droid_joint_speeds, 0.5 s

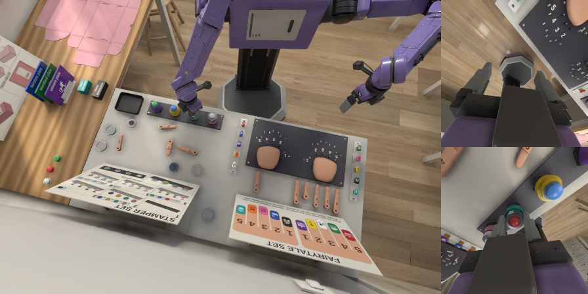R joints 152 -17 -19 127 -150 44 168, 396 -313 58, 0 0 -100, -69 -72 0, 38. L joints 155 72 36 124 74 108 -147, 400 308 165, 0 0 -100, 41 -91 0, 94. Torso joints 649. Base. Camera 826 -157 984, -29 -3 -96, -3 100 -3

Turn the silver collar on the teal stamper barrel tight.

[0.05, 0.15, 0.07, 0.00, -0.20, -0.12, -0.72, 0.44, 0.00, 0.00, 0.00, 0.00, 0.00, 0.00, 0.00, 0.00, 0.001, 0.000, 0.000, 0.000]
